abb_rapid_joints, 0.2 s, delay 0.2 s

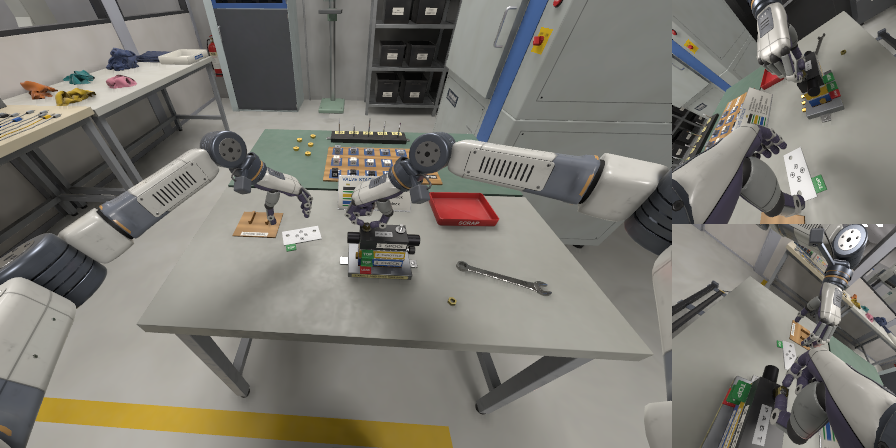R joints 97 42 -99 94 112 -51 -29, 561 -94 125, 0 0 -100, 27 96 0, 5, tips 19 32 107, 18 59 108, 6 44 64, -10 42 57, -21 41 52. L joints 73 33 -64 80 91 -71 -30, 622 94 111, 0 0 -100, -33 94 0, 70, tips 15 -4 125, 21 -90 126, 4 -90 125, -12 -90 122, -27 -91 109. Torso joints 557. Base. Head -2 43. Camera 132 -4 534, 73 -3 -68, -4 -100 0
T_ROB_R: MoveAbsJ [96.9,41.9,-99.3,94.4,111.6,-51.2,-29.0], vmax, fine, tool0;
T_ROB_R: g_MoveTo 5.1;
T_ROB_R: Set_thumb [19.0,31.7,107.0];
T_ROB_R: Set_index [18.1,59.3,108.1];
T_ROB_R: Set_middle [6.5,44.4,64.2];
T_ROB_R: Set_ring [-10.3,42.3,57.2];
T_ROB_R: Set_little [-21.5,41.2,52.2];
T_ROB_L: MoveAbsJ [73.1,32.5,-64.3,79.7,90.6,-70.6,-29.8], vmax, fine, tool0;
T_ROB_L: g_MoveTo 70.4;
T_ROB_L: Set_thumb [15.2,-4.5,124.5];
T_ROB_L: Set_index [21.0,-89.7,125.7];
T_ROB_L: Set_middle [3.6,-90.0,125.4];
T_ROB_L: Set_ring [-12.4,-90.1,121.6];
T_ROB_L: Set_little [-27.2,-90.9,108.6];
Set_torso [556.9];
Set_base [0.0,0.0,0.0];
Set_head [-2.5,42.9];

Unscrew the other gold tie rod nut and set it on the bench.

T_ROB_R: MoveAbsJ [89.8,28.0,-89.6,69.3,126.5,-85.7,-83.4], vmax, fine, tool0;
T_ROB_R: g_MoveTo 1.6;
T_ROB_R: Set_thumb [17.8,34.2,105.0];
T_ROB_R: Set_index [18.7,56.7,107.0];
T_ROB_R: Set_middle [6.5,44.3,66.5];
T_ROB_R: Set_ring [-10.3,41.8,59.3];
T_ROB_R: Set_little [-21.5,40.0,54.0];
T_ROB_L: MoveAbsJ [73.0,32.5,-64.3,79.5,90.6,-70.5,-29.9], vmax, fine, tool0;
T_ROB_L: Set_thumb [15.3,-4.2,124.5];
T_ROB_L: Set_index [20.9,-89.9,125.7];
T_ROB_L: Set_middle [3.6,-89.8,125.3];
T_ROB_L: Set_ring [-12.4,-89.8,121.6];
T_ROB_L: Set_little [-27.3,-92.2,108.5];
Set_base [0.0,0.1,0.0];
